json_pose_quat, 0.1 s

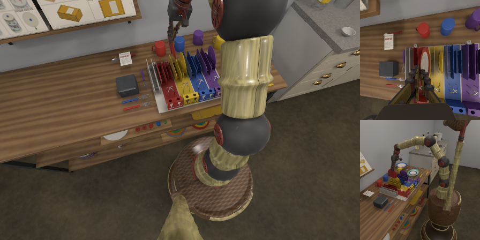R 676 -100 307, 26 18 -95, -13 -97 -22, 3. Base. Camera 30 165 837, 36 -18 -92, -43 -90 0
{"arm": {"position": [0.676, -0.100, 0.307], "rotation": [0.103, -0.984, 0.077, -0.125], "gripper": 0.003}, "base": [0.000, 0.000, 0.000]}

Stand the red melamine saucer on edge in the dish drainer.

{"arm": {"position": [0.688, -0.085, 0.256], "rotation": [0.148, -0.976, 0.064, -0.146], "gripper": 0.000}}
